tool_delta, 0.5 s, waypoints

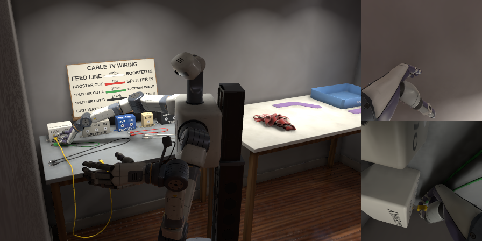R -735 807 1836, -100 4 2, 4 99 -11, 0, tips 6 39 123, 17 60 126, 7 45 62, -10 43 55, -22 42 51. L -228 463 885, -79 -1 61, 61 9 79, 96, tips 15 12 123, 21 -106 124, 4 -106 125, -13 -107 122, -28 -104 102. Base. Camera 849, 0 36 93, 100 0 0

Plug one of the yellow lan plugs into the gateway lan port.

R491501496t509510498i500488496m500500500r500500500l500500500 B500500500
